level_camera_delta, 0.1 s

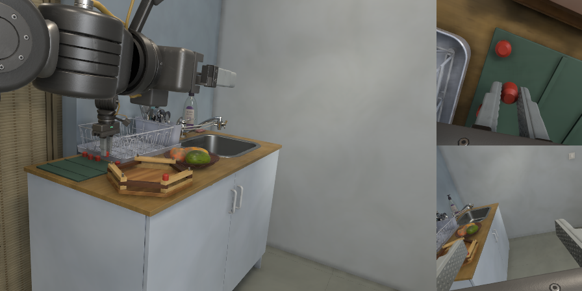R -37 23 511, 42 9 90, 91 0 -42, 110. L -416 398 1354, 0 100 0, -37 0 -93, 21. Base. Camera 1311, 2 24 97, 100 -9 0

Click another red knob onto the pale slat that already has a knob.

R500500500 L512463495500500500479 B500500500
